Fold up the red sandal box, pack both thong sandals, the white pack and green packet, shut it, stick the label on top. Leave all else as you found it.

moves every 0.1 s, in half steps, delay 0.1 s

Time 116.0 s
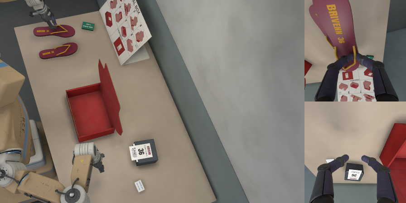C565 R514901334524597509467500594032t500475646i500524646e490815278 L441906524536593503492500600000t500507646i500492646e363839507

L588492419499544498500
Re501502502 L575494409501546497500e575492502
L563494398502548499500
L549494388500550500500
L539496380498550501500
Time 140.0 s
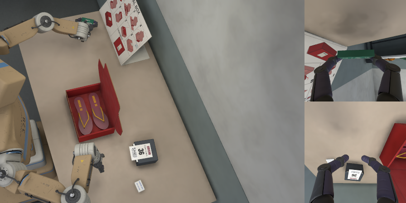C565 R514901334524597509467500594032t500475646i500524646e490815278 L482919549510559580401500512067t500544646i500460646e431848487

L483452418481522507500
L480468399473528510500e462448527
L477480386470532512500e464456521
L477486379467536512500e469462518
L481490374470538512500e478456507
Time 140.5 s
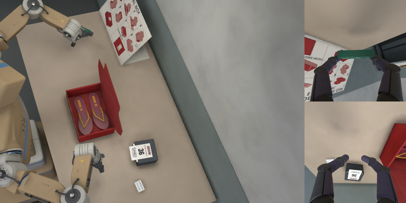C565 R514902333524597509467500594032t500475646i500524646e490815278 L478910523522575562407498536067t500544646i500460646e420833497

L484492372474538512500e493462497
L493494371482538509500e508476490
L503494372489538505500e529474474
L508496369494538502500e544474462
L508498369498536501500e555482453
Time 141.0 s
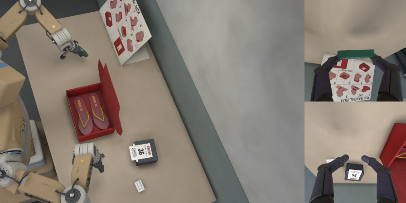C565 R514902334524597509467500594032t500475646i500524646e490815278 L477910489534586538426500567067t500544646i500460646e420823495

L512498366498532501500e566478433
L511498369498528501500e568474421
L509498373498526501500e563482414
L509498373498524501500e557488408
L508498371500524500500e551482398
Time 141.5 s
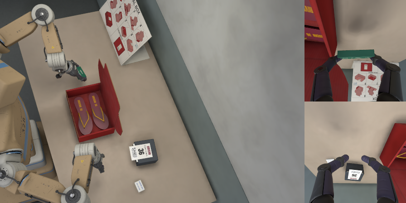C565 R514902333524597509467500594032t500475646i500524646e490815278 L480910453543586527447500585067t500544646i500460646e437817476

L509498373500524500500e542486395
L508506383498522501500e532504410
L509514396498518501500
L507534422499514498500
L504554450499508498500
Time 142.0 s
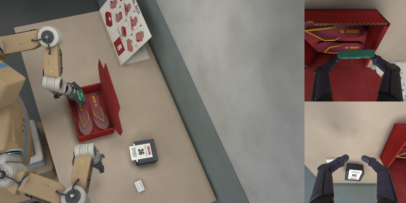C565 R514902333524597509467500594032t500475646i500524646e490815278 L484913421546587519464499593067t500544646i500460646e448816449

L502566473
L501568487
L500556496
L497548499t500493499i500510499
L497530499t500497500i500505500
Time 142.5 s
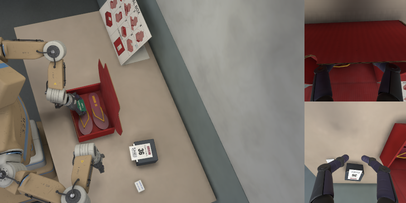C565 R514902333524597509467500594032t500475646i500524646e490815278 L485930415547586518466499594067t500544646i500460646e452831441

Lt500501500i500499500
L497502502500502500500t500502500i500497500
Lt500504500i500495500
Lt500507500i500490500
Li500489500
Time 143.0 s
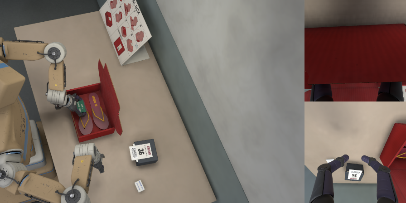C565 R514902333524597509467499594032t500475646i500524646e490815278 L485932415548586517467500594073t500548646i500458646e453834441

Lt500501500i500488501
Li500489500
Li500489500
hold
Li500492500
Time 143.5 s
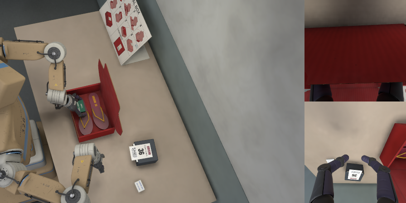C565 R514902333524597509467499594032t500475646i500524646e490815278 L485933415548586517467500594083t500551646i500451646e453834441

hold
hold
hold
E496500
Li500495500 E479500
E449500
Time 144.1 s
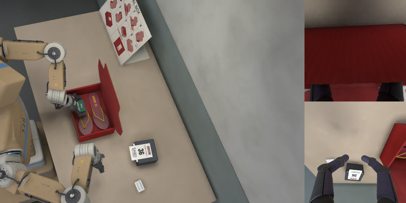C565 R514902333524597509467499594032t500475646i500524646e490815278 L485933415548586517467500594085t500550646i500449647e453834441

E415500
Li500496500 E385500
E367500
E361500
Li500497500 E370500
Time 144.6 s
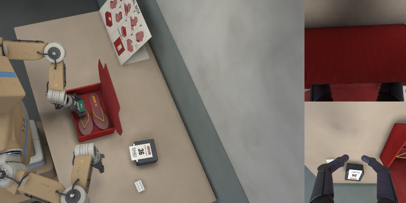C565 R514902333524597509467499594032t500475646i500524646e490815278 L485933415548586517467500594085t500550646i500449647e453834441

E393500
E427500
hold
Li500498500
hold
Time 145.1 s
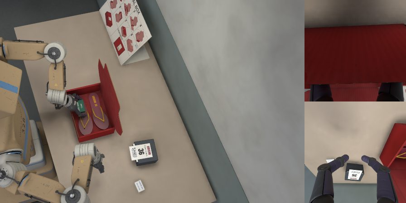C565 R514902333524597509467499594032t500475646i500524646e490815278 L485933415548586517467500594084t500550646i500449647e453834441

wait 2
Li500499500
hold
R522502486500500498500t500488500i500513500 L496482500
R568512461502496494500t500478500i500522500 L496450502
R599520443502492492500e491530458 L496418506i500501500
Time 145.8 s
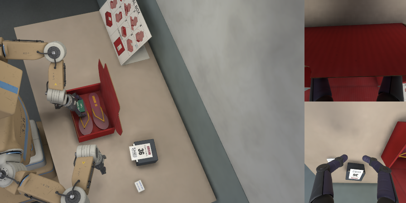C565 R518902331525596509466500594045t500468646i500530647e490816277 L485930415548586517467500594085t500550646i500449647e453833441

R607522437504492492500i500512500e492528466 L494396514
R605520437504492490500 L487406542500506498500t500489500i500512500e471416554
R607520437502492490500 L475434578500514496500i500512500
R609520439502490490500 L467466608500520494500t500491500i500512500
R609522439502490490500 L464486622498522492500t500496500i500512500
